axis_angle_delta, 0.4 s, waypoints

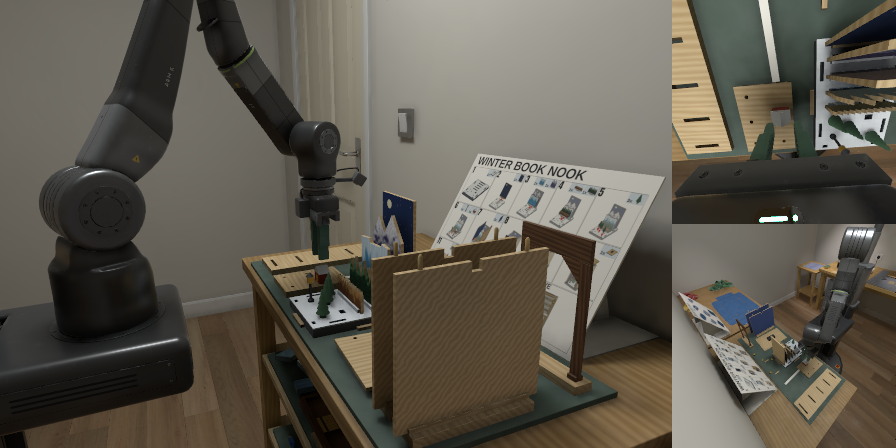R 452 91 90, -1 -1 -100, -1 -100 1, 27. Base. Camera 143 -770 377, 36 90 -24, 92 -38 -3

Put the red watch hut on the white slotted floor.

position: 0.4 0.5 -0.7; rotation: 0.75 -0.50 0.43 0.6; gripper: 4.6
base: 0.0 0.0 0.0
